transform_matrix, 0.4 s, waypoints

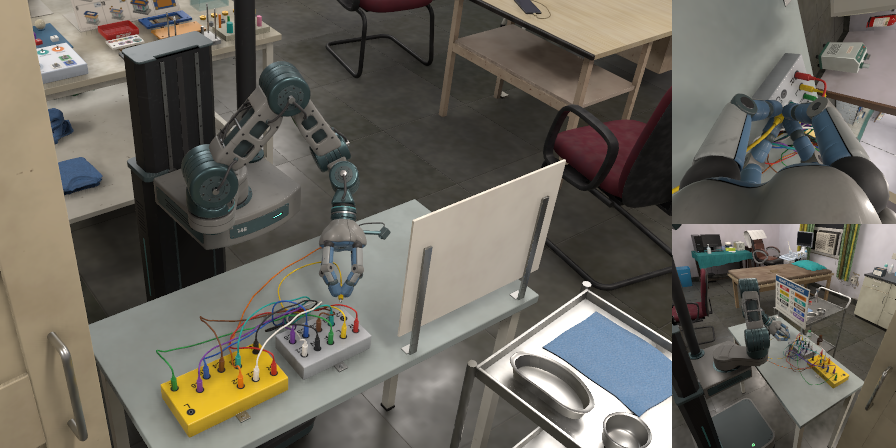R 504 33 83, 59 -49 -64, -10 -83 55, 7, tips 0 -16 157, 10 0 156, 0 10 156, -16 0 157. Base. Camera 1520 -892 1289, -60 53 -60, 63 77 5
matrix: 0.799 -0.098 0.594 0.504 0.261 -0.832 -0.489 0.033 0.542 0.546 -0.639 0.083; gripper: 0.007; thumb: 0.000 -0.016 0.157; index: 0.010 0.000 0.156; middle: 0.000 0.010 0.156; ring: -0.016 0.000 0.157
base: 0.000 0.000 0.000

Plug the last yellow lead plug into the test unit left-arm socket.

matrix: 0.842 -0.069 0.534 0.491 0.239 -0.842 -0.485 0.015 0.483 0.536 -0.693 0.120; gripper: 0.000; thumb: 0.000 0.001 0.147; index: -0.010 0.000 0.142; middle: 0.000 -0.011 0.142; ring: 0.009 0.000 0.141
